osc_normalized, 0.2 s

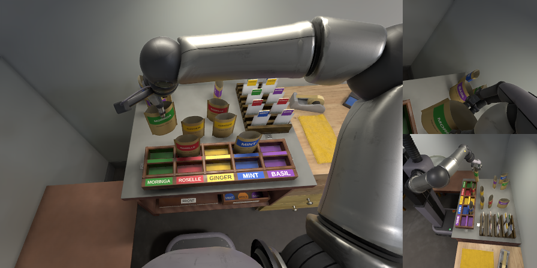R 438 80 235, -5 -3 -100, 91 42 -6, 28, tips 13 16 105, 20 57 105, 5 56 106, -8 35 51. Base. Head -4 57. Camera 121 -6 590, 54 -4 -84, -7 -100 0

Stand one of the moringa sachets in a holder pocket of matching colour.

[-0.251, 0.092, -0.048, -0.009, 0.013, -0.331, 0.68, 0.000, 0.000, 0.000, 0.000, 0.000, 0.000, 0.000, 0.000, 0.000, 0.000, 0.000, 0.000, 0.000, 0.000, 0.000, 0.000, 0.000]
